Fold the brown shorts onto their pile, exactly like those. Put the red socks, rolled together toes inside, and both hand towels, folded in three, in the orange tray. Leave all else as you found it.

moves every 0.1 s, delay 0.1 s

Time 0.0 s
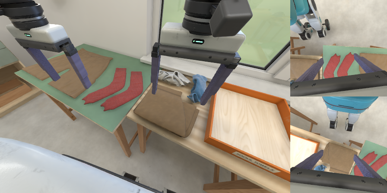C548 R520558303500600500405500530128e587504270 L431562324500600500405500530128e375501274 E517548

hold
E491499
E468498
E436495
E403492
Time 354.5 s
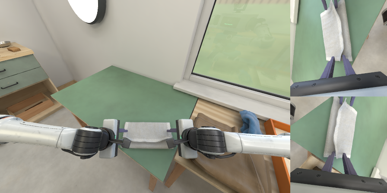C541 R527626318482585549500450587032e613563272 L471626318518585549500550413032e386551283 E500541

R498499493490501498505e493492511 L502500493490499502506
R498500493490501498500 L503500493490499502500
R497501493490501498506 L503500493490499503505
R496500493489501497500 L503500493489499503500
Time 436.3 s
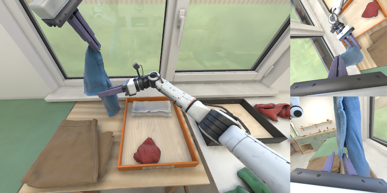C541 R442582349403522488497536593033e552570296 L450532358519587545466549420004e392514284 E500541

hold
hold
hold
hold
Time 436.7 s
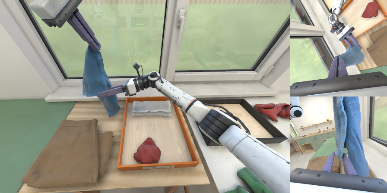C541 R442582349403522488497536593033e552570296 L450532358519587545466549420004e392514284 E500541

hold
hold
hold
hold
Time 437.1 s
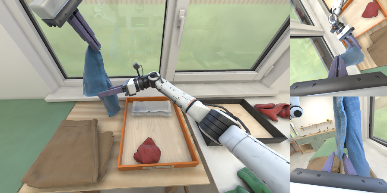C541 R442582349403522488497536593033e552570296 L450532358519587545466549420004e392514284 E500541

hold
hold
hold
hold
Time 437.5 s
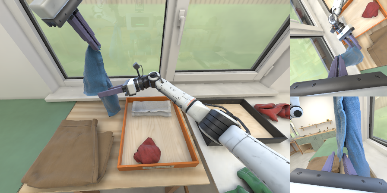C541 R442582349403522488497536593033e552570296 L450532358519587545466549420004e392514284 E500541

hold
hold
hold
hold
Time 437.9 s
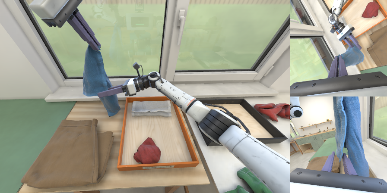C541 R442582349403522488497536593033e552570296 L450532358519587545466549420004e392514284 E500541

hold
hold
hold
hold
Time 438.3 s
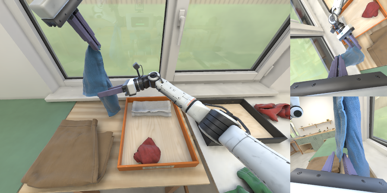C541 R442582349403522488497536593033e552570296 L450532358519587545466549420004e392514284 E500541

hold
hold
hold
hold
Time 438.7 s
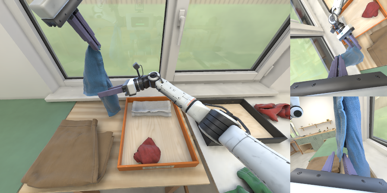C541 R442582349403522488497536593033e552570296 L450532358519587545466549420004e392514284 E500541

hold
hold
hold
hold
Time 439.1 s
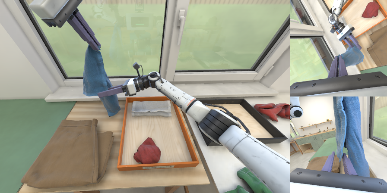C541 R442582349403522488497536593033e552570296 L450532358519587545466549420004e392514284 E500541

hold
hold
hold
hold
hold
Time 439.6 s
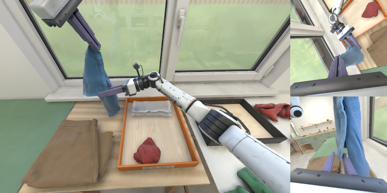C541 R442582349403522488497536593033e552570296 L450532358519587545466549420004e392514284 E500541

hold
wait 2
R500500500500500500495
R500501501500500500486
R499501501
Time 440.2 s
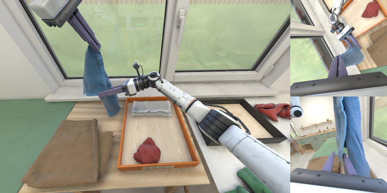C541 R442582349403522488497536593033e552570296 L450532358519587545466549420004e392514284 E500541

R499501501500500500487
R499501501
hold
hold
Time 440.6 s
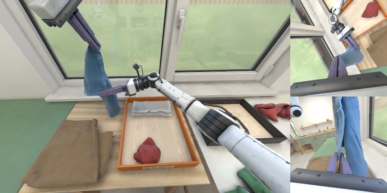C541 R442583349403522488497536593014e551570296 L450532358519587545466549420004e392514284 E500541

hold
R500500501
R500500501500500499486
hold
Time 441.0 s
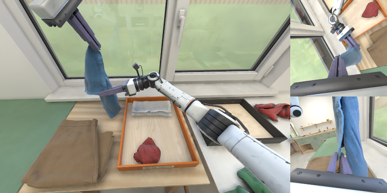C541 R442583349403522488497536593014e551570296 L450532358519587545466549420004e392514284 E500541

hold
hold
hold
hold
